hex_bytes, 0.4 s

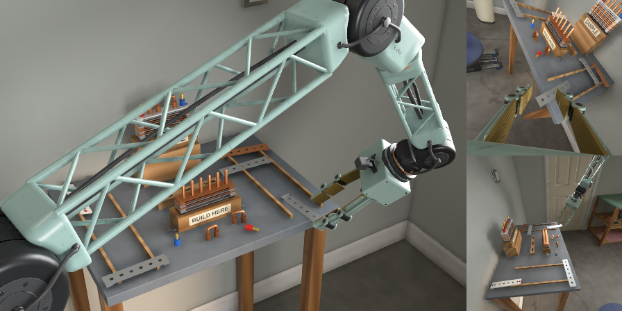R 213 944 1237, -61 74 28, 6 -32 95, 67. Base. Camera 1795, -1 53 85, 100 1 0

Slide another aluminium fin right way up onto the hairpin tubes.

6E568F74948DB84B78BAA800800800
